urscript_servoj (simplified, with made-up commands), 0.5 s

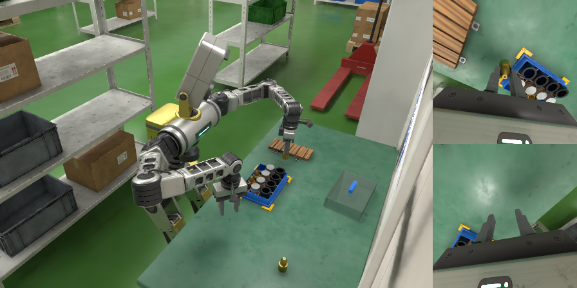R joints 120 56 -111 127 -74 84 -72, 341 -200 142, 0 0 -100, -65 -76 0, 44. L joints 86 68 -77 119 93 -99 -110, 374 284 125, 0 0 -100, 33 -94 0, 21. Torso joints 389. Base. Camera 758 -1018 1059, -41 71 -57, 86 51 1
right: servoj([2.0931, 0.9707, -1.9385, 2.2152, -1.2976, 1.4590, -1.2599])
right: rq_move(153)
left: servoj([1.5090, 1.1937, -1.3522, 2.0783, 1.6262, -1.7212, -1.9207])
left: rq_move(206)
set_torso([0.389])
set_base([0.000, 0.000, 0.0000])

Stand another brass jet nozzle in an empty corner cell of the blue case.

left: servoj([1.4961, 1.1040, -1.3346, 2.3714, 1.6716, -1.7098, -1.5362])
left: rq_move(255)
